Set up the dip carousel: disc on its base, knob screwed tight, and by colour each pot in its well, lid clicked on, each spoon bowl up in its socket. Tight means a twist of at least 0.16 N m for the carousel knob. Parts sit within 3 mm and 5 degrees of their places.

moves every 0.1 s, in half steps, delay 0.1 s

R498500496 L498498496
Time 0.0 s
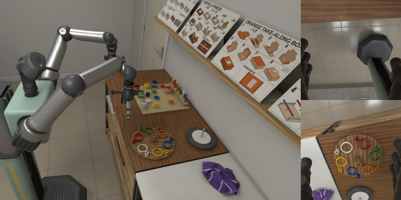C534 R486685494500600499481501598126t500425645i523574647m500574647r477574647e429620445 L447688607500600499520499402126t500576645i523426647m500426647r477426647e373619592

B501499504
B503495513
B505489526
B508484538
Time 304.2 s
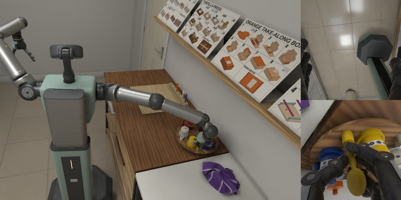C534 R610742493505590544409486540007t500489645i523501645m500514647r477500645e528669498 L278688620500600500599500515126t500576645i523426647m500426647r477426647e288620547

Rt500500499m500501500
Rt500500499i500501500r500501500
R498496500t500499499i500502500m500501500r500502500
R498492500t500499500
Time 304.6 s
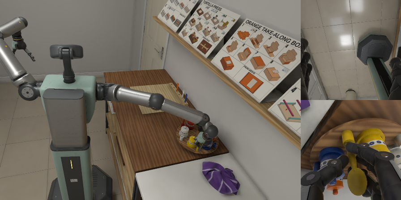C534 R610742493505590544409486540010t500488645i523501645m500515647r477500645e528669498 L278688620500600500599500515126t500576645i523426647m500426647r477426647e288620547

R498490498t500497500i500504500m500502499r500504500
R498486498t500494500i500509500m500505499r500509500
R498482498t500491500i500515501m500508499r500516501
R498478498t500489500i500517502m500510500r500518502
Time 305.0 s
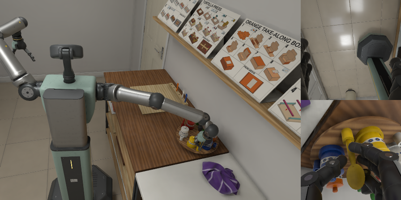C534 R610740493505590544409486540017t500484645i523508645m500518647r477506645e527668498 L278688620500600500599500515126t500576645i523426647m500426647r477426647e288620547

R498466498t500488500i500516501m500511500r500517501
R498454500t500489500i500512501m500509500r500513501
R497436510t500493500i500508500m500505500
R494426527t500501500i500501500m500498500r500501500
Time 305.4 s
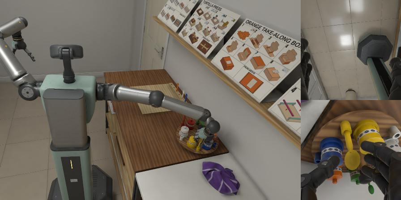C534 R610732493505590544409486540041t500471645i523526647m500530646r477526647e527665499 L278688620500600500599500515126t500576645i523426647m500426647r477426647e288620547

R489444557m500495500
R486470588500502500500i500498500m500495500
R483486602500504500500
R484492604
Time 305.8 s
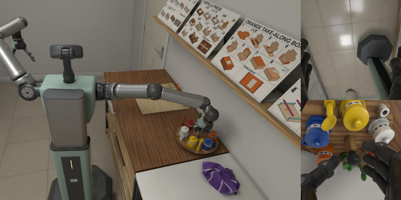C534 R608722508506590543410486541036t500473645i523526646m500526646r477526647e523653500 L278688620500600500599500515126t500576645i523426647m500426647r477426647e288620546

R486494604502502500500
R485496602502502500500
R485498602502504500500
R484498604
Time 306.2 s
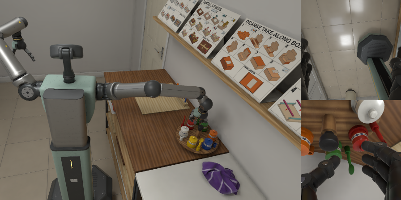C534 R605721531507590543411486543034t500473645i523525646m500525646r477526647e520648498 L278688620500600500599500515126t500576645i523426647m500426647r477426647e288620546

R484498604500502500500
R485498602500502500500
R485498602502504500500
R483498602
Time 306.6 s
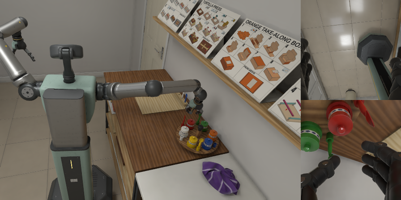C534 R602721554508590543412487545034t500473645i523525646m500525646r477526647e521649500 L278688620500600500599500515126t500576645i523426647m500426647r477426647e288620546

R485498600502502500500
R486498604500502500500
R483498602500504500500
R483498602
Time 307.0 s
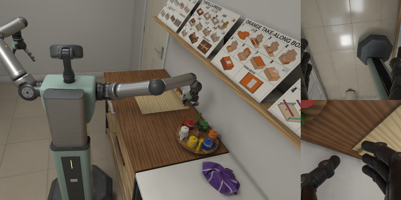C534 R600722577509590542413486547034t500473645i523525646m500525646r477526647e525650507 L278688620500600500599500515126t500576645i523426647m500426647r477426647e288620547

R483496602502502500500
R485496602502504500500
R485498600
R483498602
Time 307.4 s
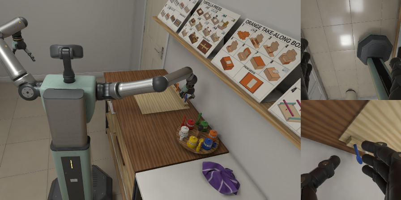C534 R597721600510590542414486549034t500473645i523525646m500525646r477526647e530651519 L278688620500600500599500515126t500576645i523426647m500426647r477426647e288620546

R483498602502502500500
R485498602500504500500
R485496602500504498500
R485496602
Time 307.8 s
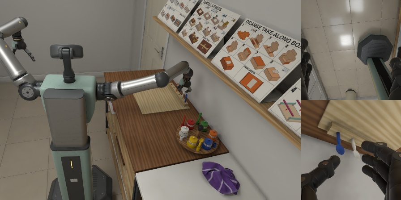C534 R594721623511590542415486551034t500473645i523525646m500525646r477526647e533653535 L278688620500600500599500515126t500576645i523426647m500426647r477426647e288620546

R484498592502502500500e501518580
R485500582502504500500
R487500578
R487504578502502500500
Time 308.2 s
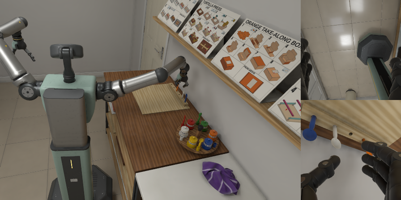C534 R591722643512590542416487553034t500473645i523525646m500525646r477526647e533656553 L278688620500600500599500515126t500576645i523426647m500426647r477426647e288619546

R487512580e473496581
R485528580
R485540576502502498500
R490546549
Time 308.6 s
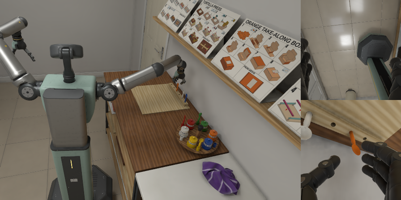C534 R589727661512590541417487554034t500473645i523525646m500525646r477526647e528656571 L278688620500600500599500515126t500576645i523426647m500426647r477426647e288619546

R496542520
R498524504
hold
R498496496500500500500
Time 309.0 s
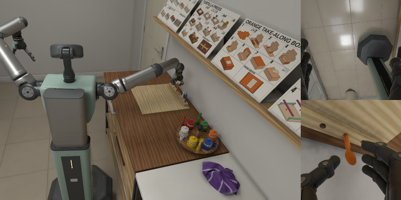C534 R588734667513590542417487555034t500473645i523525646m500525646r477526647e527660577 L278687620500600500599500515126t500576645i523426647m500426647r477426647e288619546

hold
R498496498
R498498498
R500506500
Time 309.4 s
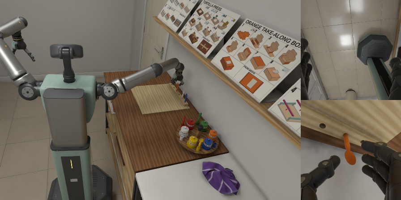C534 R588734667513590542417487555034t500473645i523525646m500525646r477526647e527660578 L278688620501600500599499515126t500576645i523426647m500426647r477426647e288619546

R503518506
R507530511
R509540515t500501500i500499500m500499500r500499500
R509542515t500505500i500495500m500495500r500495500
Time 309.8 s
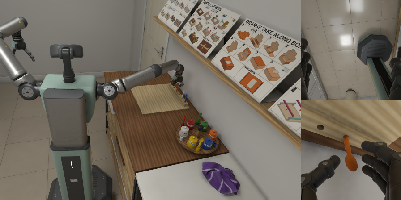C534 R590740669513590541417487555034t500473645i523525646m500525646r477525647e526663581 L278688620500600500599499515126t500576645i523426647m500426647r477426647e288619546

R509538511
R507526507t500505500i500495500m500495500r500495500
R502516504t500505500i500495500m500495500r500495500
R500506500t500505500i500495500m500495500r500495500
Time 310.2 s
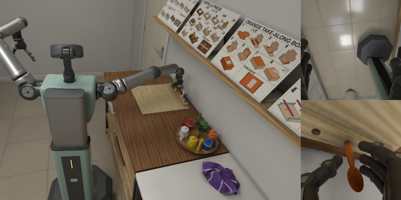C534 R592748672513590541417487555024t500478645i523520646m500520646r477520647e525670586 L278688620500600500599500515126t500576645i523426647m500426647r477426647e288619546

Rt500505500i500495500m500495500r500495500
R498496498500500500500t500505500i500495500m500495500r500495500
R498496498t500505500i500495500m500495500r500495500
Rt500505500i500495500m500495500r500495500
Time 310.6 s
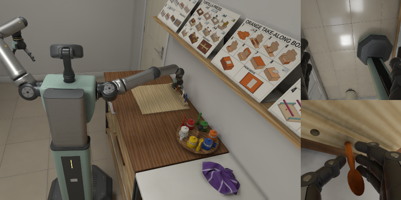C534 R592748672513590541417487555013t500484645i523514647m500514647r477514647e525672587 L278688620501600500599499515126t500576645i523426647m500426647r477426647e288619546

Rt500505500i500495500m500495500r500495500
Rt500499500i500495500m500500499r500495500
Ri500495500m500500499r500495500
Ri500495500r500495500
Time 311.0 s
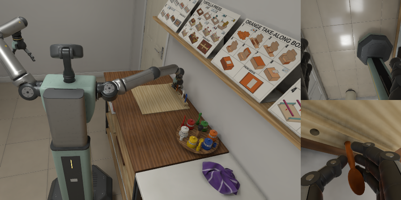C534 R592748672513590541417487555010t500485645i523508647m500513647r477509647e524672587 L278688620501600500599499515126t500576645i523426647m500426647r477426647e288619546

Rt500505498i500500499m500497499r500500499
Rt500508498i500500499m500495499r500499499
Rt500510496i500499498m500494498r500499498
Rt500508497i500498499m500493498
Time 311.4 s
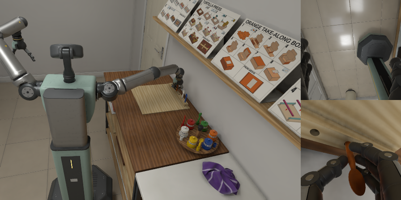C534 R592748672513590541417487555008t500487644i523506646m500513647r477506646e524672587 L278688620500600500599499515126t500576645i523426647m500426647r477426647e288619546

hold
Rt500506498m500492497
Rm500491497
hold
